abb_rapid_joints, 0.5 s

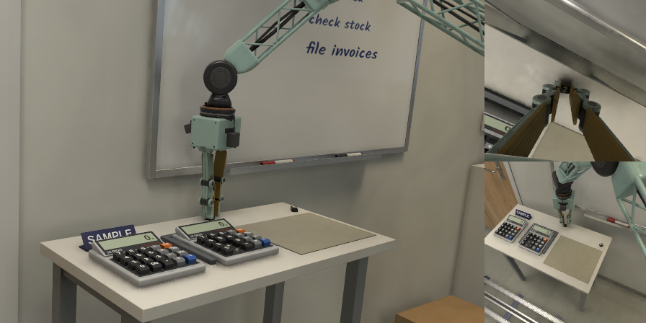R joints 39 59 76 0 45 32, 766 -589 832, 0 0 -100, -94 -33 0, 19. Torso joints 152. Base. Camera 1763 560 1248, -68 -71 -19, -73 68 8
MoveAbsJ [38.7,59.3,76.1,0.0,44.8,32.1], vmax, fine, tool0;
g_MoveTo 18.9;
Set_torso [151.5];
Set_base [0.0,0.0,0.0];

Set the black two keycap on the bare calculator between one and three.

MoveAbsJ [38.1,57.3,76.1,-0.1,46.7,33.1], vmax, fine, tool0;
g_MoveTo 0.0;
